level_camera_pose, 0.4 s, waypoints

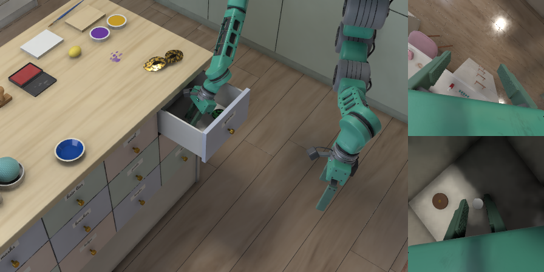R -20 1681 1508, -44 87 -22, -48 -3 88, 34. L 349 1261 887, -21 97 -12, 24 17 96, 104. Base. Camera 1694, 2 76 65, 100 -2 0
R495920627456587478452497588034 L587815472479597488524517596104 B500500500

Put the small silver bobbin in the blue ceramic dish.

R494922627456587476453500588034
